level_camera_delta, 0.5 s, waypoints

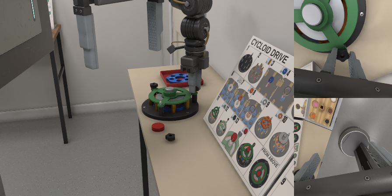R -39 133 505, 0 100 0, -74 0 -68, 110. L 145 442 1136, 0 100 0, 61 0 79, 26. Base. Camera 511, -2 38 92, 100 5 0

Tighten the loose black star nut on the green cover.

R500501500 L500500499500630500474 B500500500
